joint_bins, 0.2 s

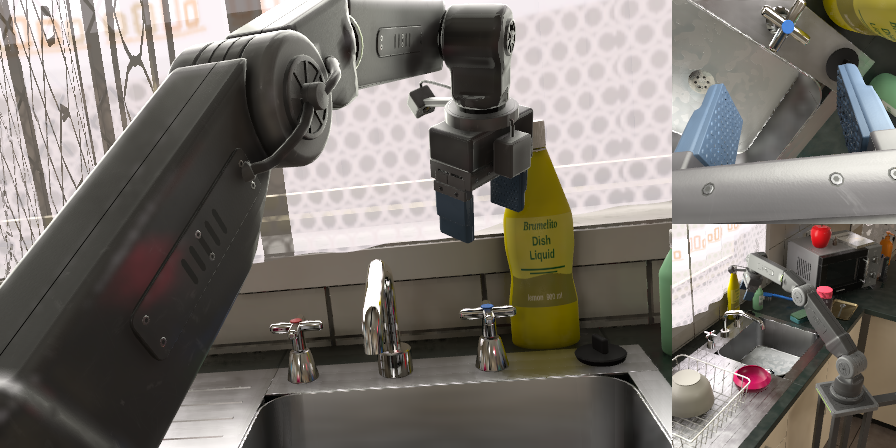R joints -26 51 37 9 75 -66, 584 257 1092, 20 26 -94, 98 -2 20, 70. Camera 17 -252 1235, 59 79 -18, 78 -61 -12

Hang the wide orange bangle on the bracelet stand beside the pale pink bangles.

129 125 125 128 134 128 189
